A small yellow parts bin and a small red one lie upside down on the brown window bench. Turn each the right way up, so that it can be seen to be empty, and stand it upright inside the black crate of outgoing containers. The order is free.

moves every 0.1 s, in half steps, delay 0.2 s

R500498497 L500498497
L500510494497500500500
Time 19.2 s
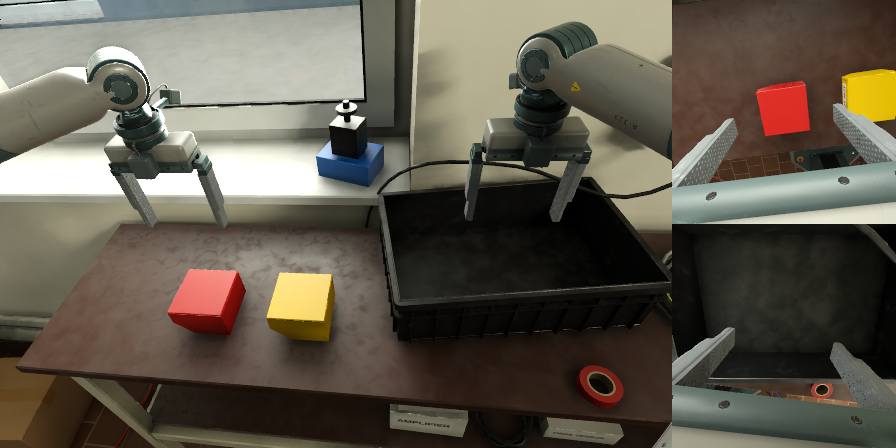C543 R564620378500600500599500487128e600566301 L421616384500600500599500488128e350563338

L497526489492500500500
L495560479482500502500
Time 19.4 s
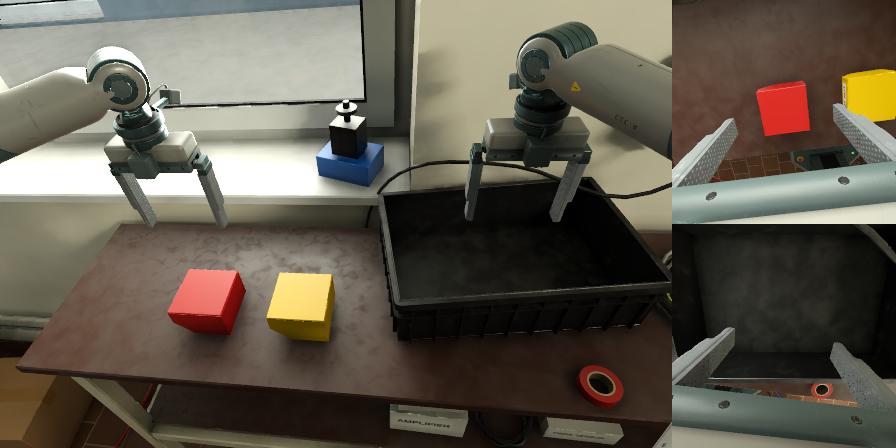C543 R564620378500600500599500487128e600566301 L421616384500600500599500488128e350563338

L491594471470500503500
L491624465465500503500e509566535
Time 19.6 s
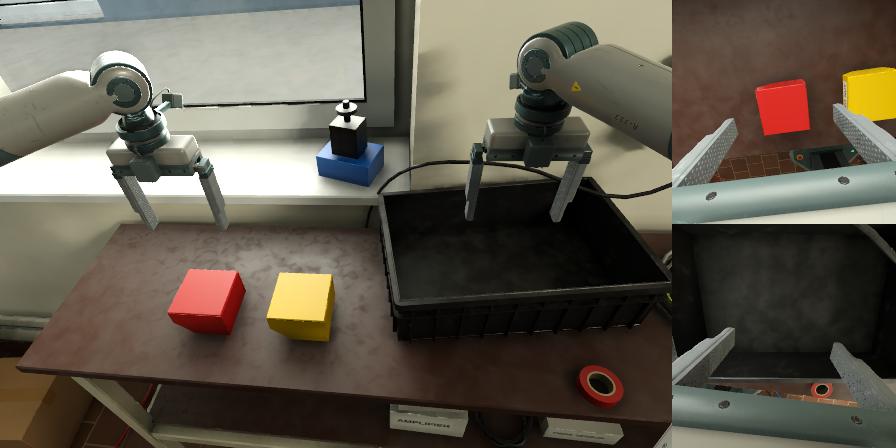C543 R564620378500600500599500487128e600566301 L421619383500600497599500488128e351564339

L491638465465500503500e509574535
L493622472473500503500e507564528
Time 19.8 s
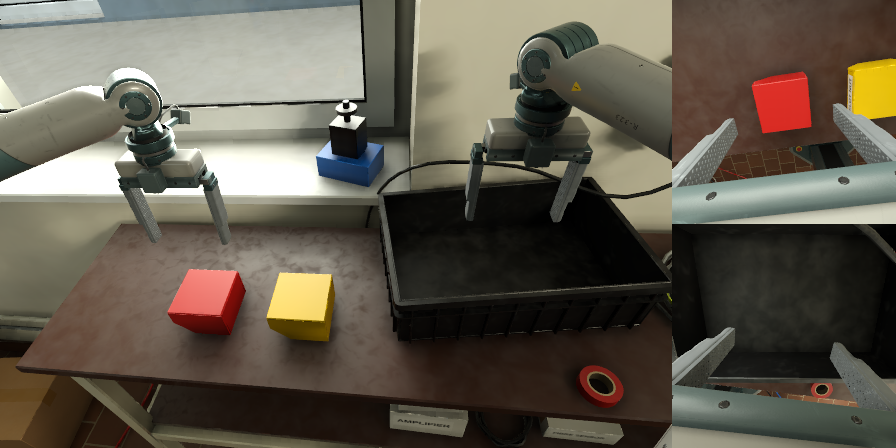C543 R564620378500600500599500487128e600566301 L421627381499599489599500488128e351567341

L495588482
L497548489
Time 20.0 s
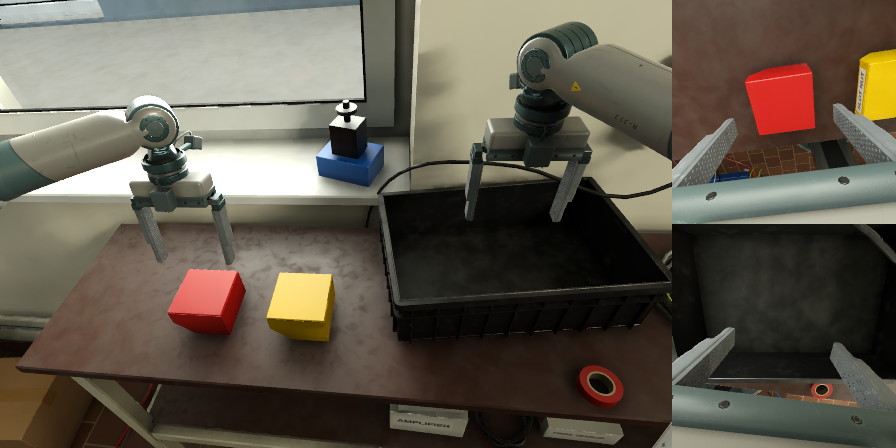C543 R564620378500600500599500487128e600566301 L420638378497598479599500488128e351573343

L498522493
hold
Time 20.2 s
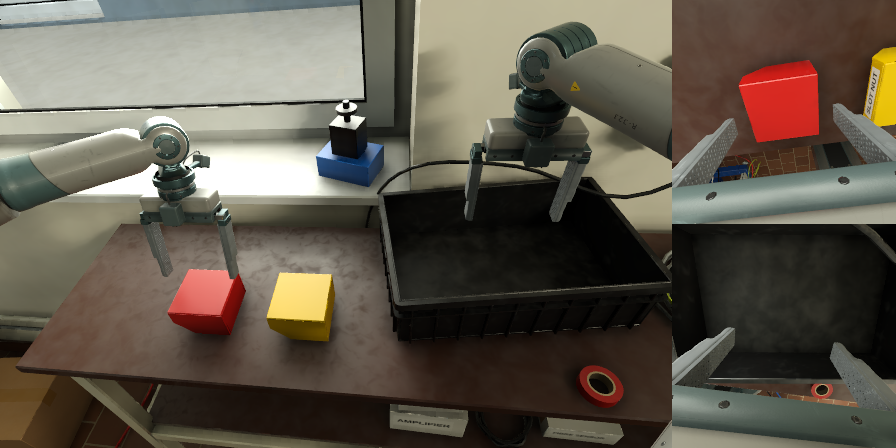C543 R564620378500600500599500487128e600566301 L419646377497597475599500488128e351577345

R499498499
hold
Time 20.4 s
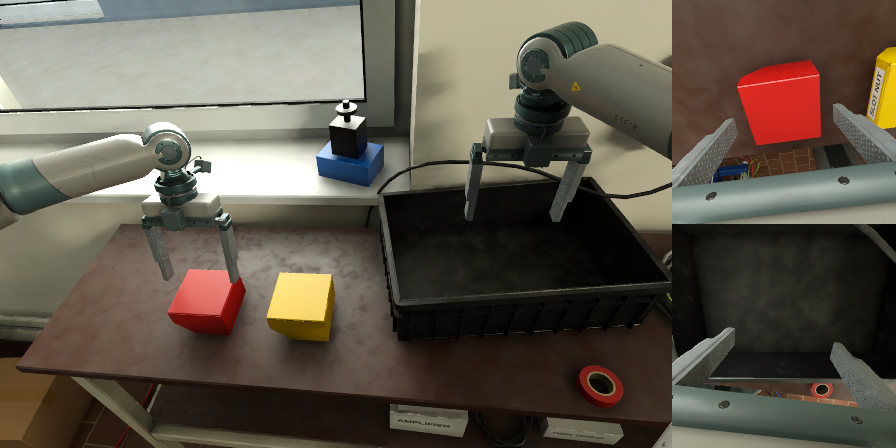C543 R564620378500600500599500487128e600566301 L419647377497597474599500488128e351579345

hold
hold
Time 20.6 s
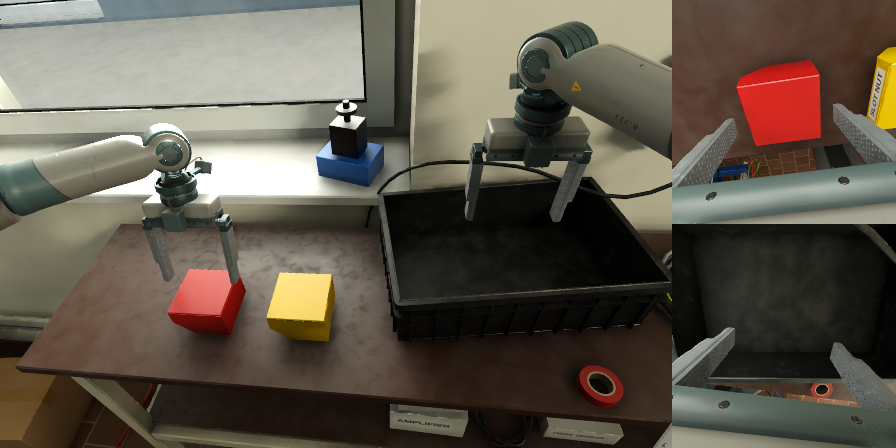C543 R564620378500600500599500487128e600566301 L419648377497597474599500488128e351579345

hold
L499496499
L498496496
hold
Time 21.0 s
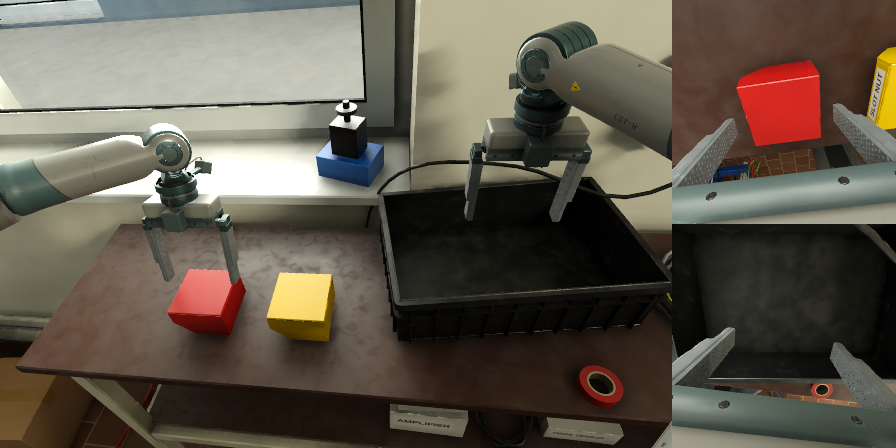C543 R564620378500600500599500487128e600566301 L419648377497597474599500488128e351579345

hold
hold
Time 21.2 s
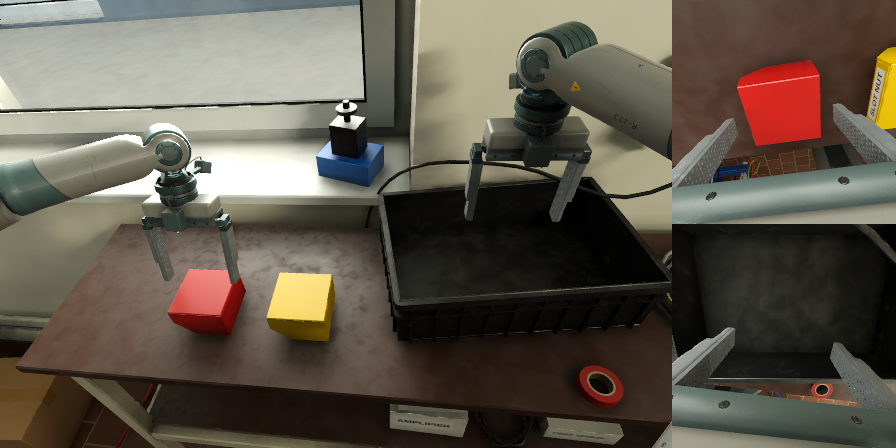C543 R564620378500600500599500487128e600566301 L419647377497597475599500488128e351579345

L499498499
L499502499
L499512499
L498542490
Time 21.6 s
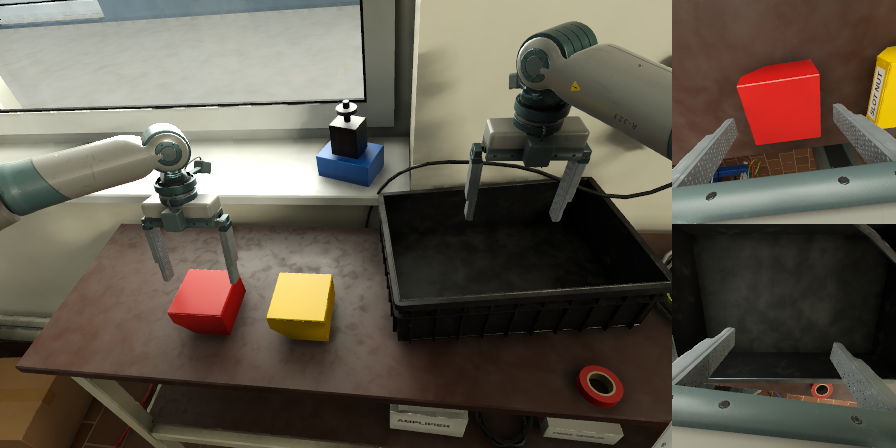C543 R564620378500600500599500487128e600566301 L419647376497597475599500488128e351579345

L498570482
L497584476
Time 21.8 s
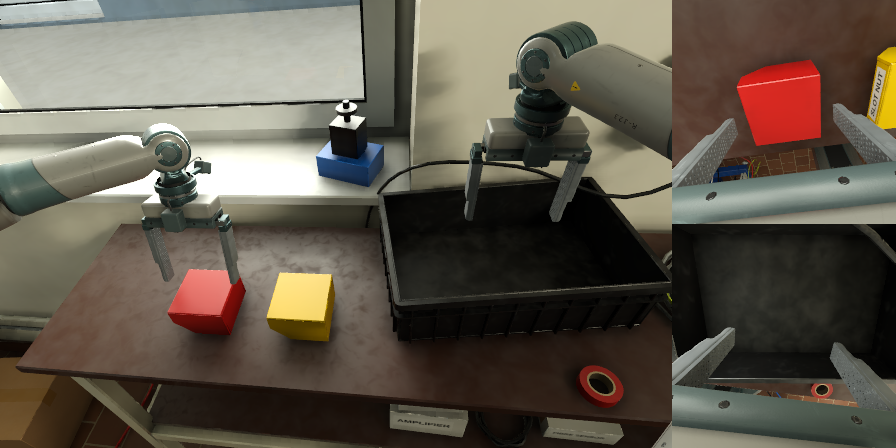C543 R564620378500600500599500487128e600566301 L419648376497597475599500488128e351579345

L497582476
L496562480e496530504
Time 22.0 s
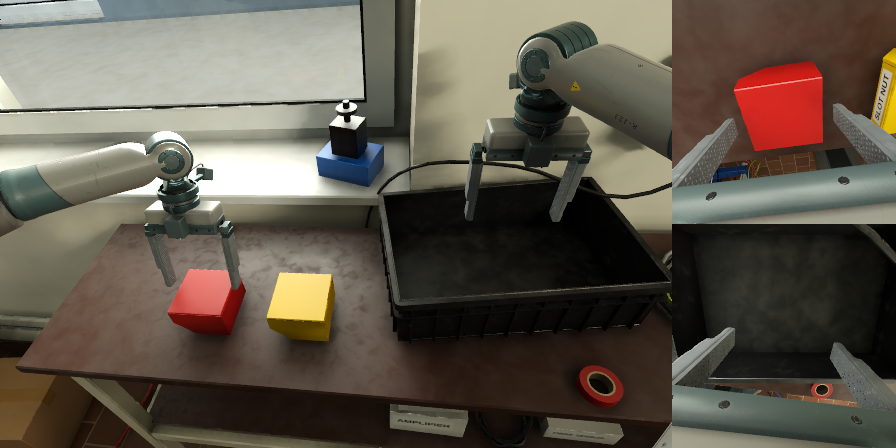C543 R564620378500600500599500487128e600566301 L419653376497597475599500488128e350582346

L498544485e496518502
hold
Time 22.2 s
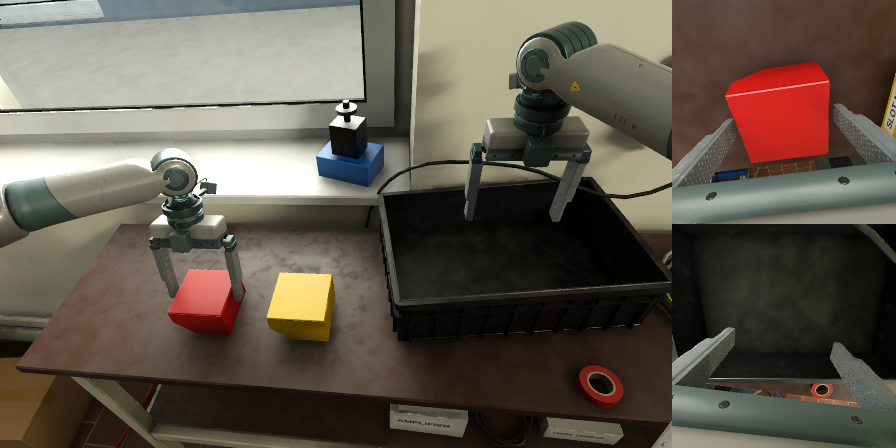C543 R564620378500600500599500487128e600566301 L419660374497597474599500488128e349585346

L500510494
hold
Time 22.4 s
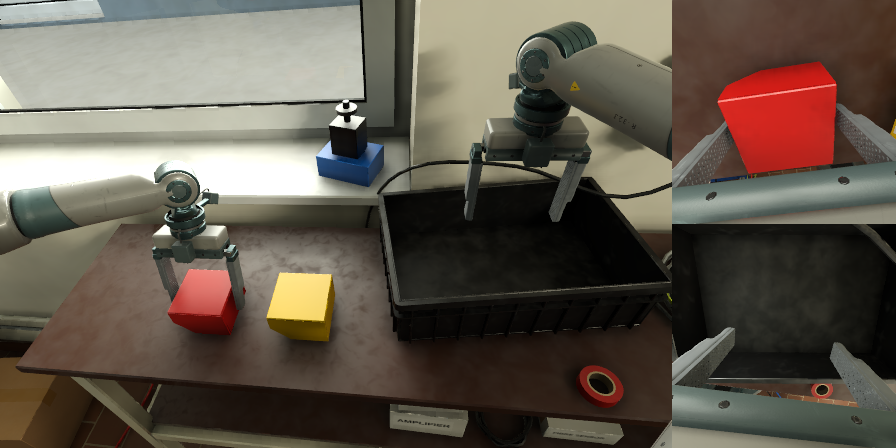C543 R564620378500600500599500487128e600566301 L419664373497597475599500488128e348587346

L500500497500498500474
hold
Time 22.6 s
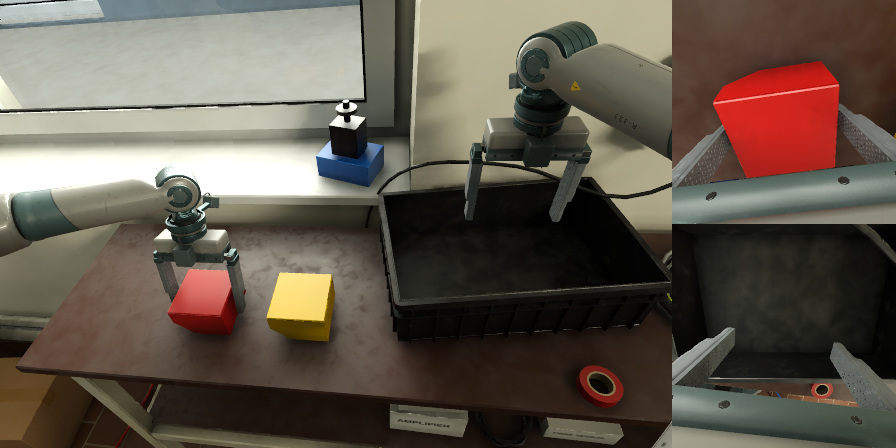C543 R564620378500600500599500487128e600566301 L419666372497597475599500488128e348587346

hold
L499498499500500500500
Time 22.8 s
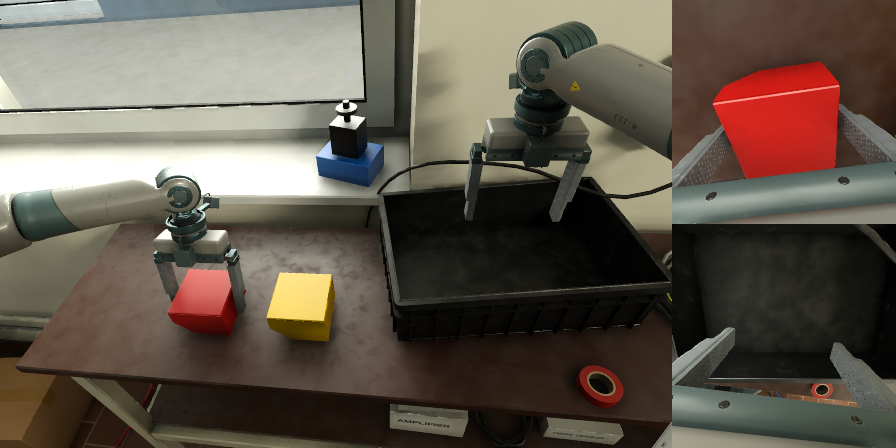C543 R564620378500600500599500487128e600566301 L419666372497597474599500488127e348587346

hold
hold
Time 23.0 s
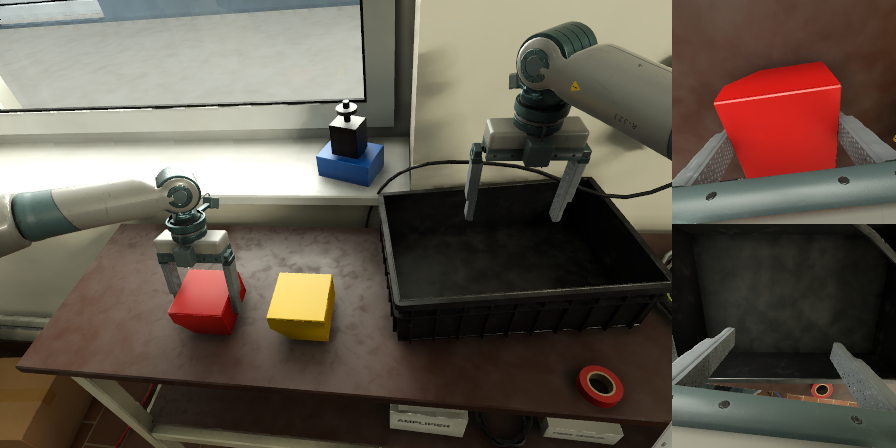C543 R564620378500600500599500487128e600566301 L419666372497597474599500488110e348587346

L500498497500500500490
hold
hold
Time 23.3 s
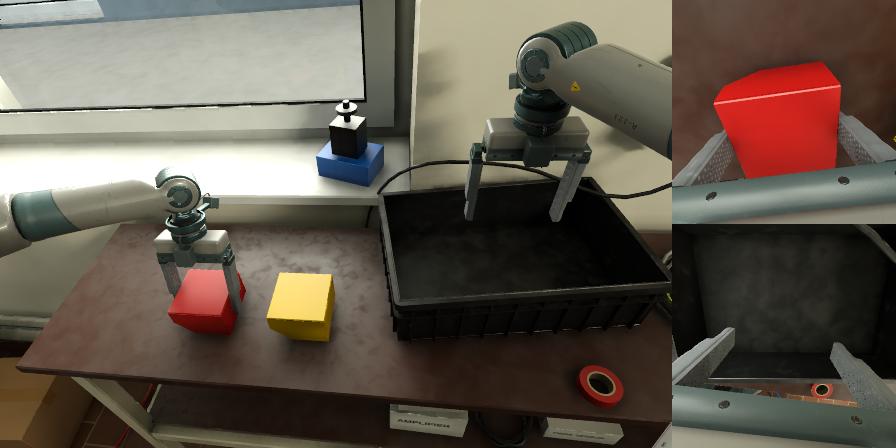C543 R564620378500600500599500487128e600566301 L419666372497597474599500488110e348587346

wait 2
R496498496498504506500 L500476500
R493498493492508515500 L500452500
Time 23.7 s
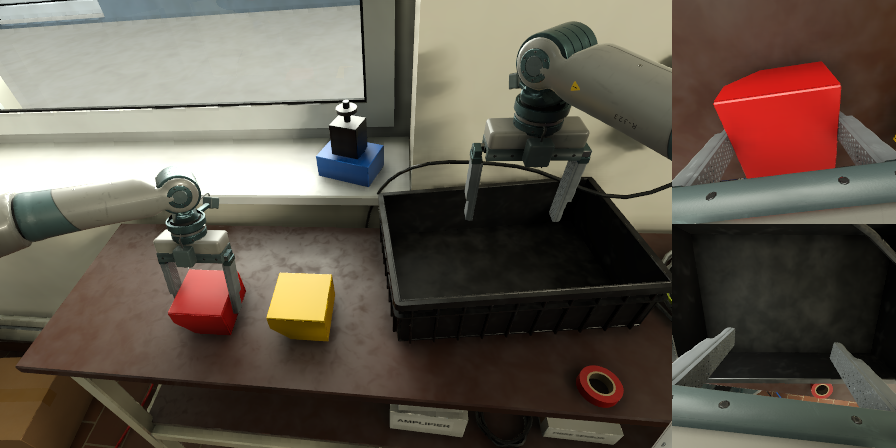C543 R564620378500600500599500487128e600566301 L419666372497597474599500488110e348587346

R485496490487512526500 L500416500501500499500
R481496488484518534500 L503392497501502496500
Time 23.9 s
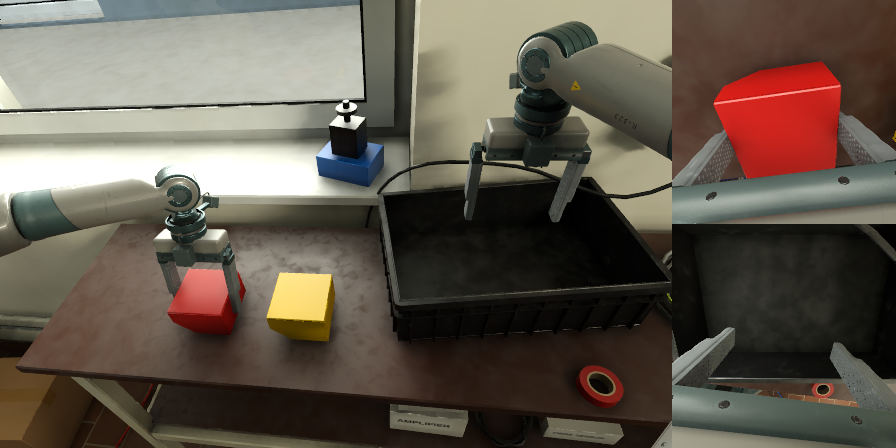C543 R564620378498600499599501486128e600566301 L419664372497597474599500488110e348587346

R472494486480520538500 L515378498503504481500e485458478
R468492485478522540500 L530380497505506467500e476464473
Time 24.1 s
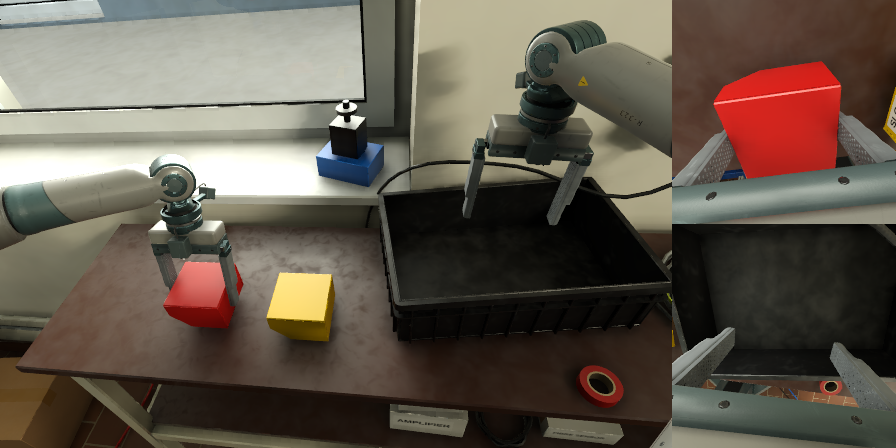C543 R563620377491599496598508483128e600567302 L419658372497597475599500488110e348585345

R462490482478522542500 L545402497509508457500e467486474
R459490483478522542500 L562426496510510453500e468506479
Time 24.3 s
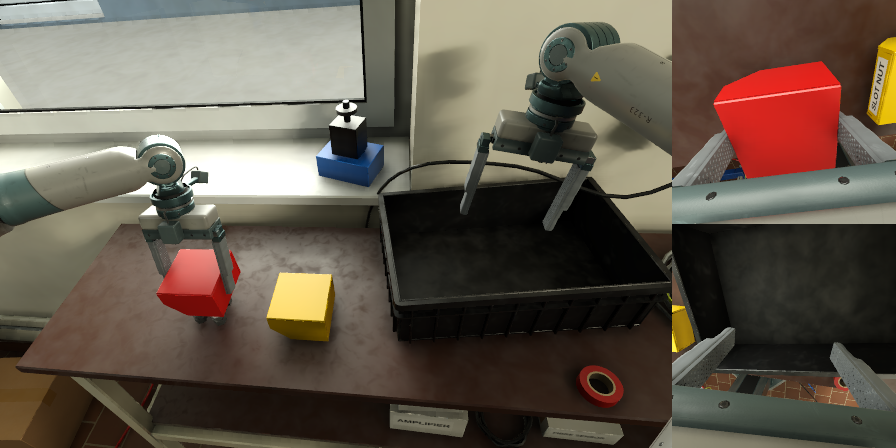C543 R561620376480597491595518476128e601569302 L420648372502597476599495487110e347581344

R456488480478522542500 L582448495510510450500e478522491
R455488481478522542500 L600460496510510450500e489528501
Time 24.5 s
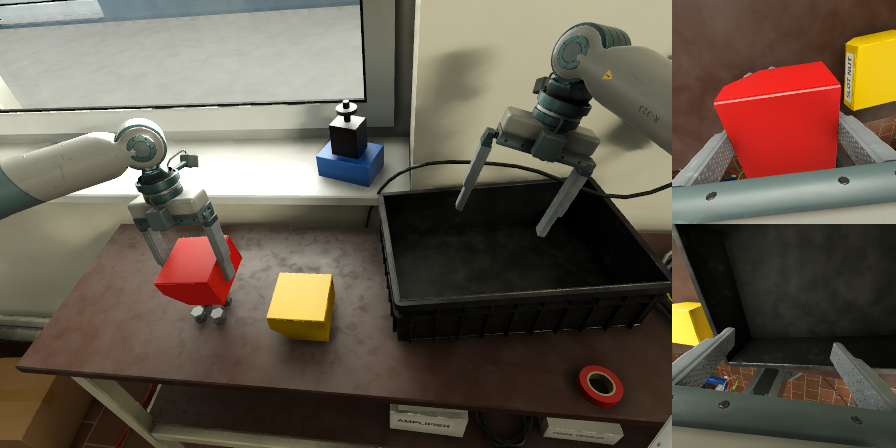C543 R557619375468594487591527469128e601572303 L424640372513597478597483484110e344579341

R453486480478522542500 L619464493508510449500e503528511
R452484482477522544500 L633460492510510447500e515530519
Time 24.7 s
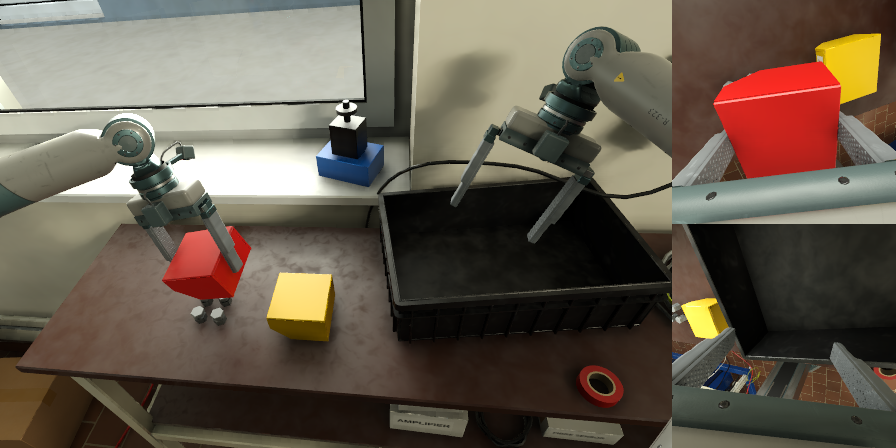C543 R554618374456588484585536462128e602574303 L431636372526594480594470481110e342580340

R453484480477522544500 L645458490510510447500e527530527
R454484483477520544500 L651456490511508448500
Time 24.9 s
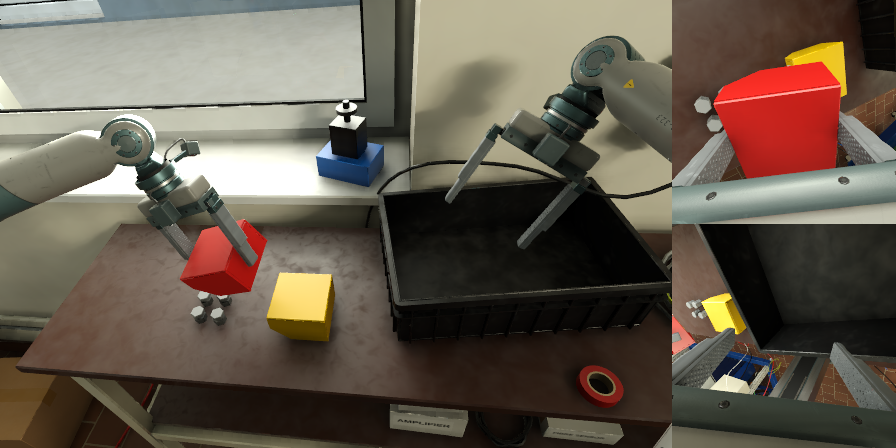C543 R550617372445581482578543454128e604577302 L441633371538590481588458477110e342582340

R456484483478520542500 L654454490511508448500
R455482484478522542500 L654452490511508448500
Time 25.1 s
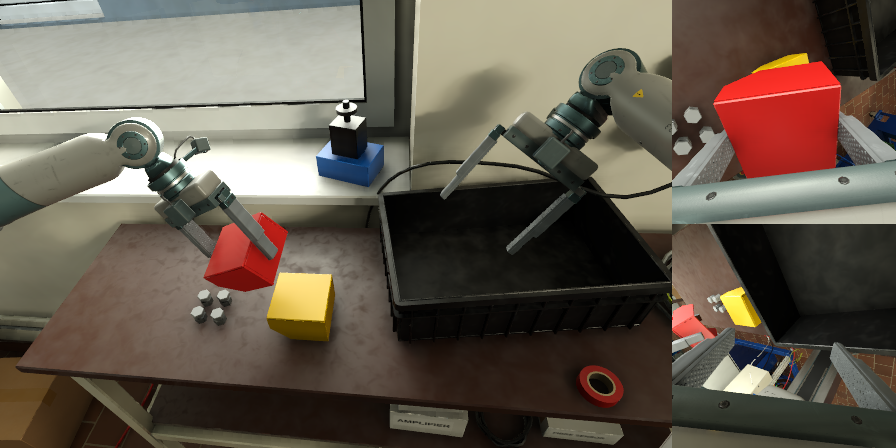C543 R546616371434572481569549446128e606580301 L452630371550584482580446474110e343584342

R455482484478522542500 L654452487510510447500e555546541
R458482484478522542500 L652452488510510447500e558550541
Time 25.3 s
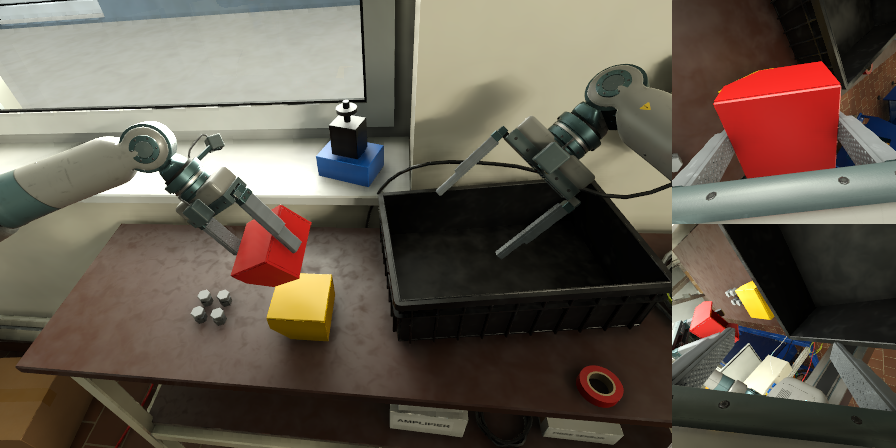C543 R543615370425563481560553440128e608584300 L465626370561577483571437470110e346586345

R461480487478522542500 L647452489510510447500
R465480488477522544500 L638454489510508447500
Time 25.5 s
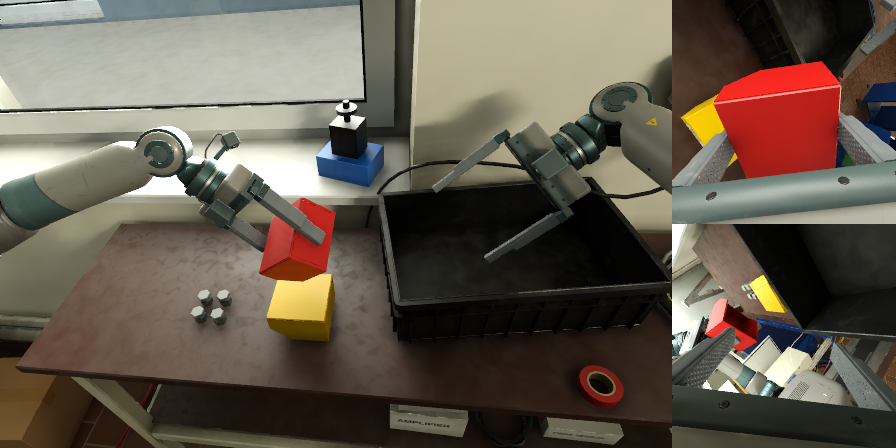C543 R539614369417552482549556433128e610588298 L477623369571568483561428466110e350590348

R468482491477522544500e524546470 L623456489510508447500
R471482493477522544500e522542469 L607460491510508447500
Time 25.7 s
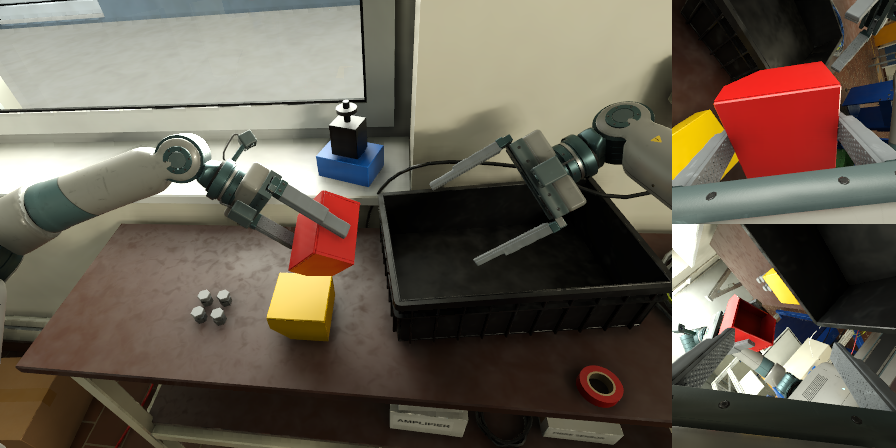C543 R536612368410541485538557427128e612591295 L489619368580557482549421463110e355593351

R466482496478522542500 L587464492511508448500
R459484498478522540500 L569468492511508448500
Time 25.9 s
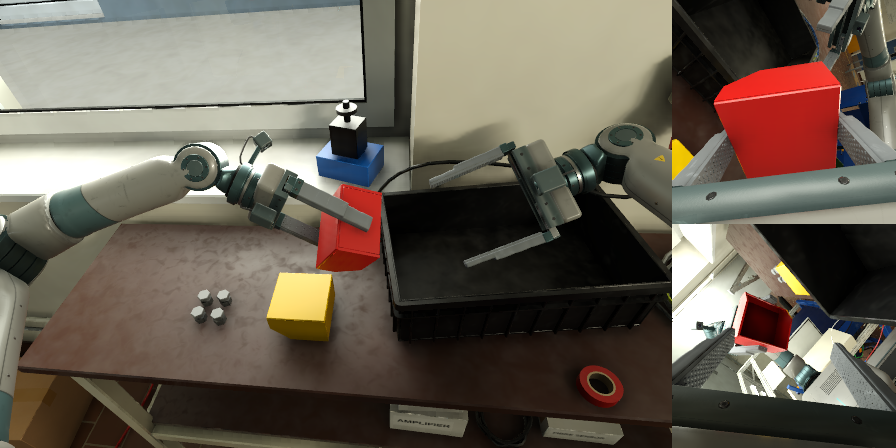C543 R534611367405528488526556421128e615595292 L500616367587546481536416460110e360599354

R459486498482518535500 L549472493510508453500
R466488499485514529500 L531478495509508457500
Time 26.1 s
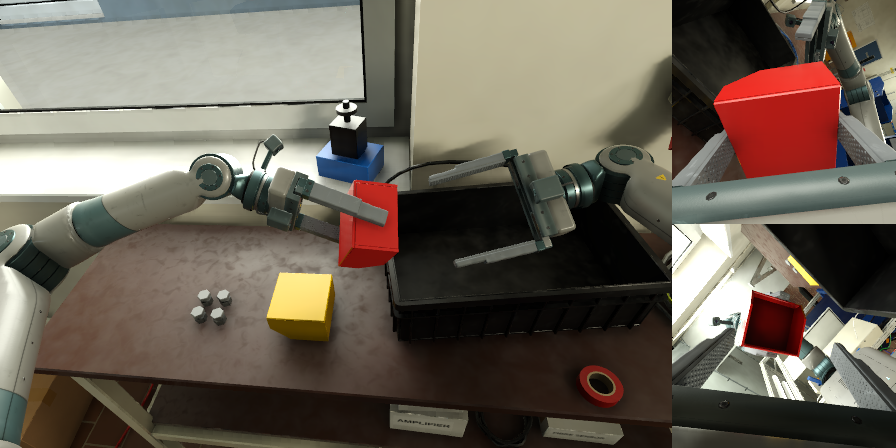C543 R531610367402516493515553417128e616598289 L507613367592534480522413457110e364607356

R477492499 L517486496505506470500
R487496499495504509500 L505492497
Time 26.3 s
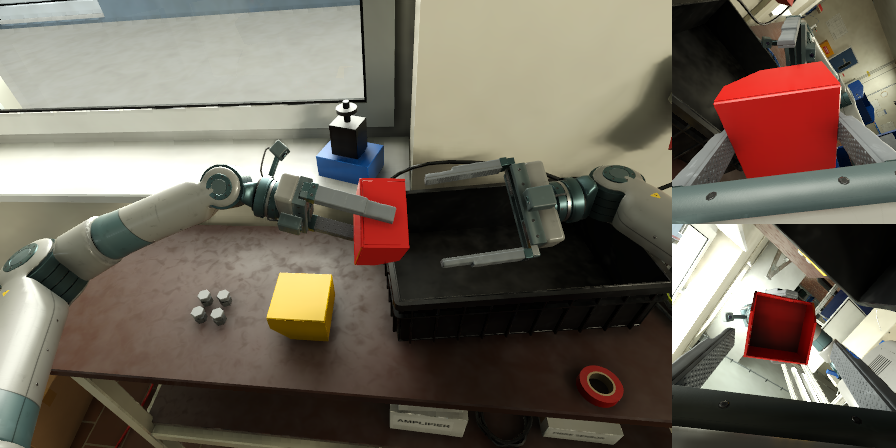C543 R528609367400506498505550414128e618602287 L511611366595522478510412454110e368616356

hold
hold
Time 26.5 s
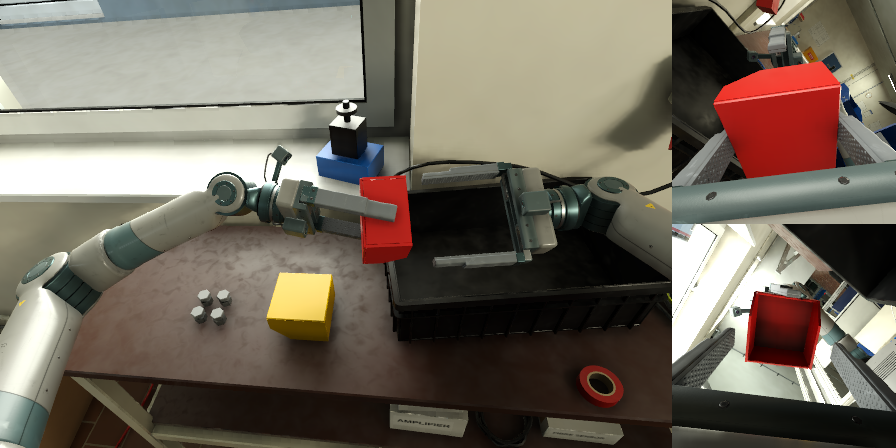C543 R526609368400501500501548412128e618604286 L513610366596514477501412452110e370624356

hold
hold
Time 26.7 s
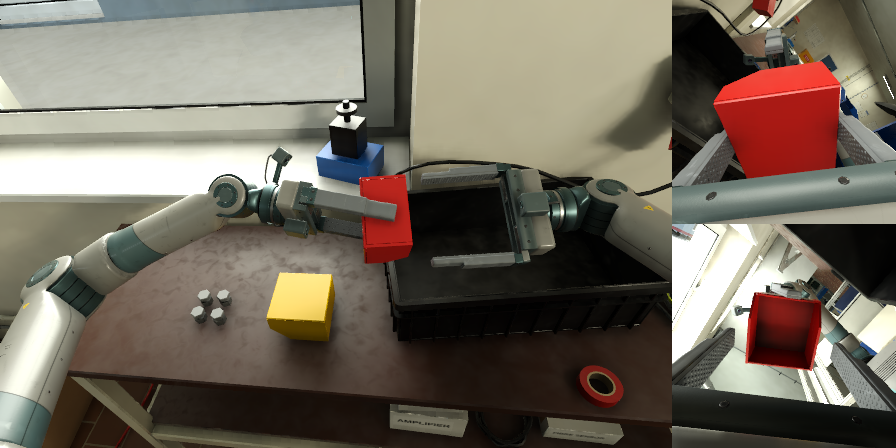C543 R526609368400500500500547412128e618604286 L513610366596512477500412452110e370626356

hold
hold
R494496495 L496500499
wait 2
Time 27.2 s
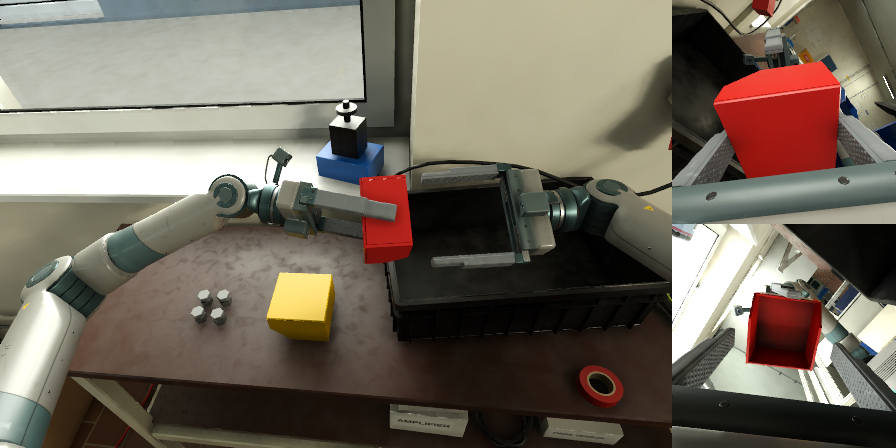C543 R526609368400500500500547412128e618604286 L513610366596513477500412452110e371626356

R497496497 L497498497
hold
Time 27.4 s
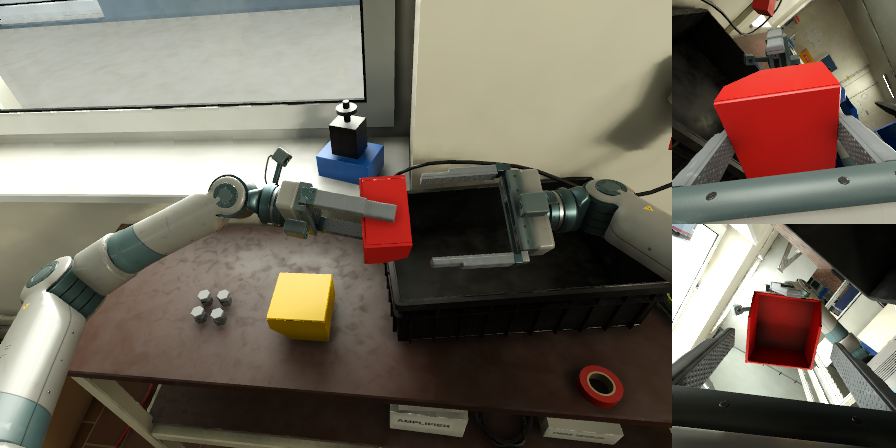C543 R526608367400500500500547412128e619604286 L513610366596513477500412452110e370626356

hold
R486498498
R469500499501502501500
R436502499
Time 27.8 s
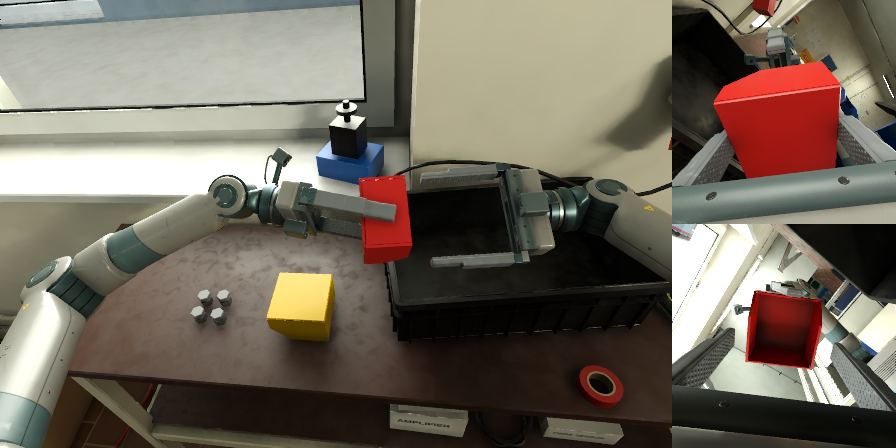C543 R526608367400500500500547412128e619604286 L513610366596513477500412452110e370626356

R409500500e481502537
R398500497e477500544
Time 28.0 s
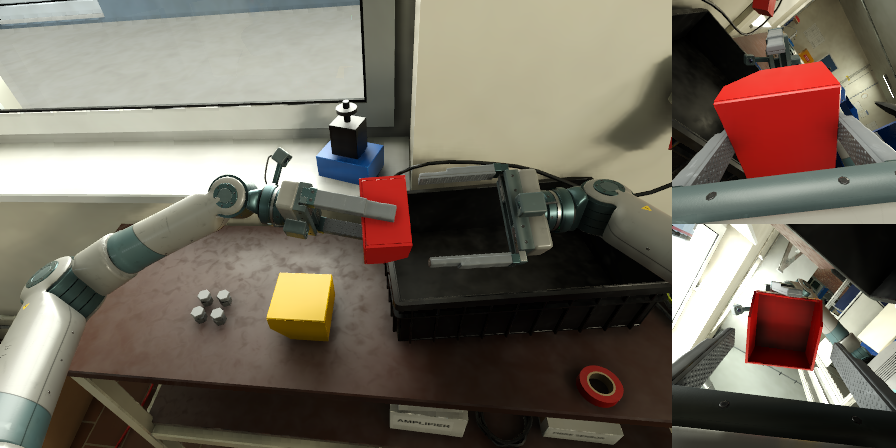C543 R524608367400500500500547412128e618604286 L513610366596513477500412452110e370626356

R404500497e477494541
R428500497e482498532 Le501496501
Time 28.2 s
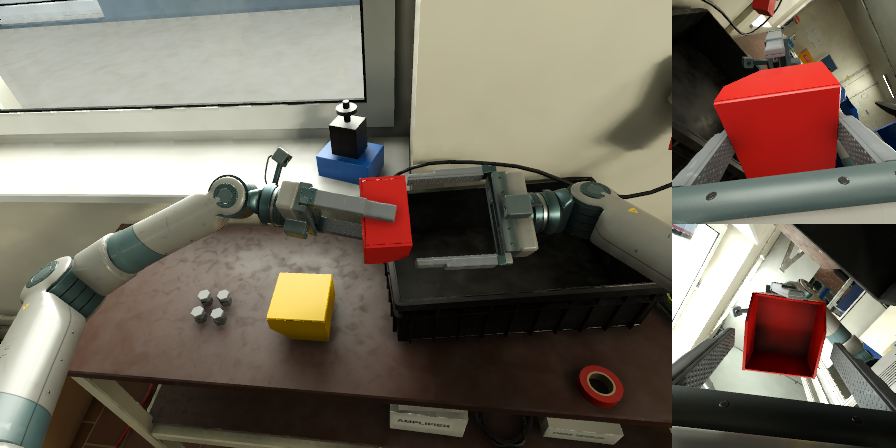C543 R518609368400499501499548412128e617605288 L513610366596513477500412452110e370626356

R452498497
R473496497
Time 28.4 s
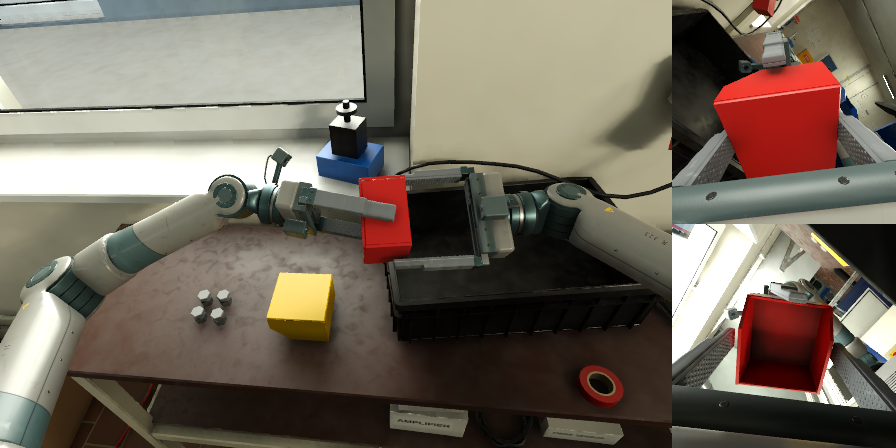C543 R510609368400499501499548412128e616604291 L512610366596513477500412452110e370626356

hold
hold
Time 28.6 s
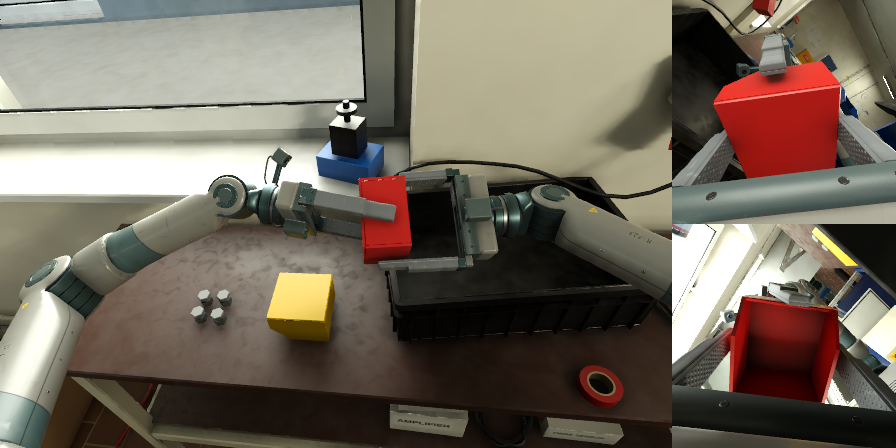C543 R505609368400500501499548412128e615604293 L513610366596512477500412452110e370626356

R497498497500500500474
hold
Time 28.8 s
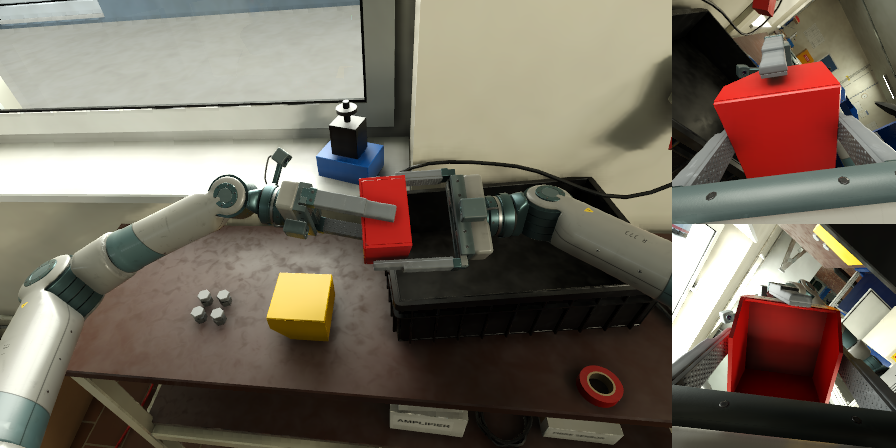C543 R504609368400499501499548412128e614604294 L513610366596513477500412452110e370625356

hold
hold
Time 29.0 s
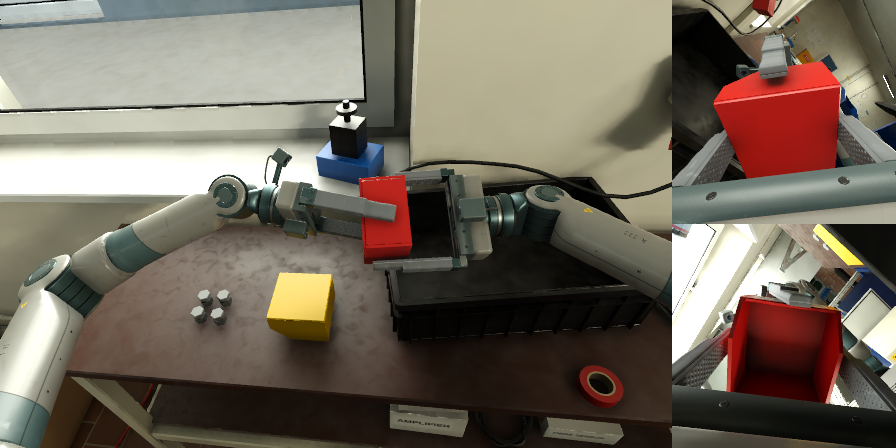C543 R503609368400499501499548412124e614604294 L513610366596513477500412452110e370625356

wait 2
R497498497500500500490 L497496497500500500518
hold
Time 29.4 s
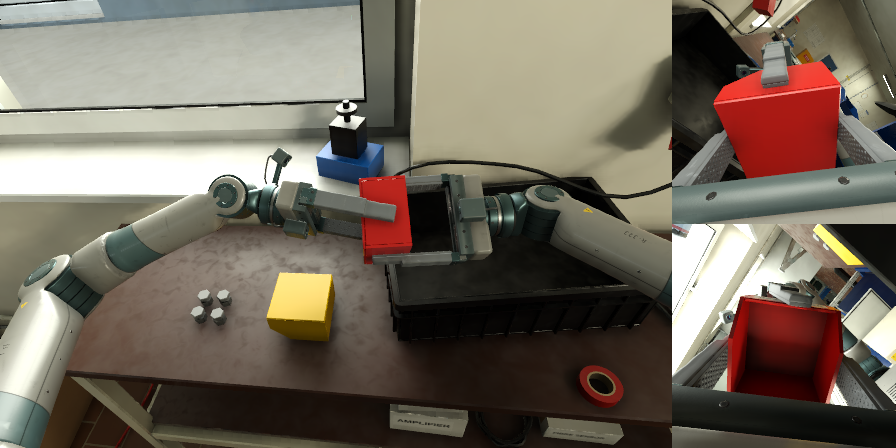C543 R503609368400499501499548412109e614604294 L513610366596513477500412452110e370625356

hold
hold
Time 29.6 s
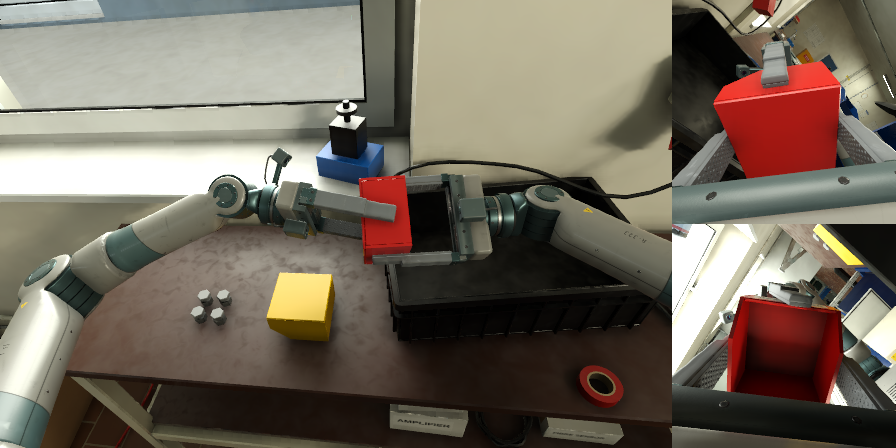C543 R503609368400499501499548412109e614604294 L513610366596513477500412452113e370625356

R510498498 L486498498
R531498498 L466498496
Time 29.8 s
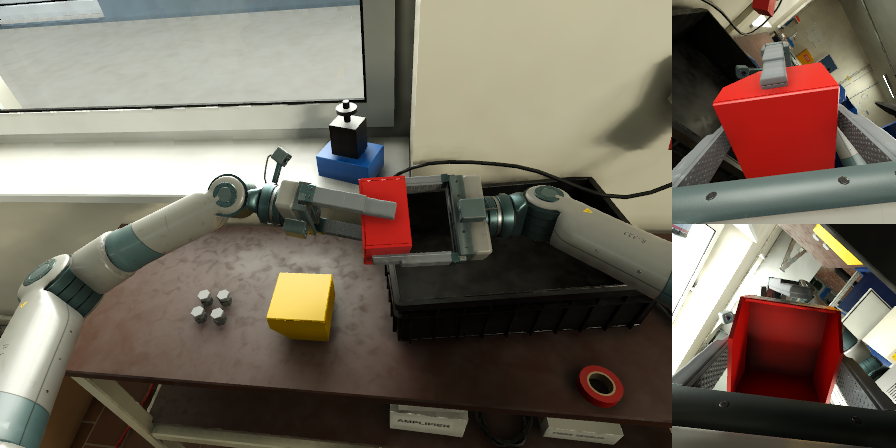C543 R503609368400499501499548412109e614604294 L512610366596513477500412452128e370625356

R552498498498500496500 L443500498500498500500
R568500499498502490500 L428502497499498504500
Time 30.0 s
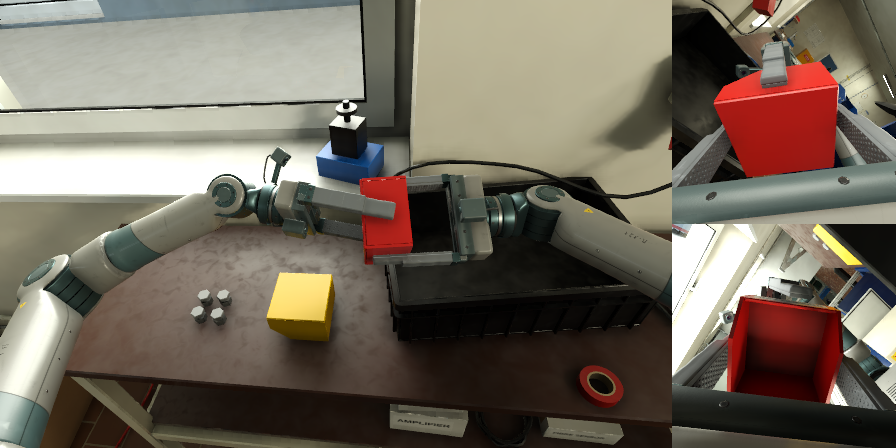C543 R504609368400499501499548412109e614604294 L512610366596513477500412452128e370625356

R571504502496504480500 L431508500499496513500
R561510503494508468500 L448514499499492526500
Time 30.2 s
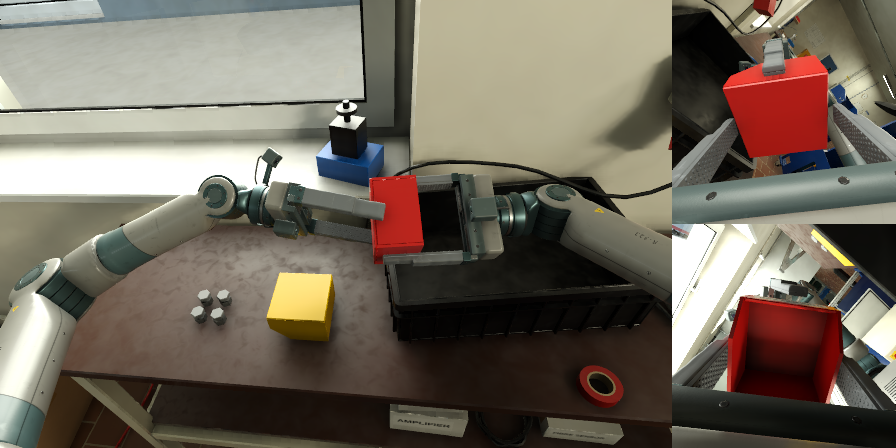C543 R509609368400500501499547412109e615604292 L507610366597513477501412452128e366626355

R554514508490510457500e504438480 L462520501498488536500e463404494
R553516510489512452500e501428484 L470528500498486544500
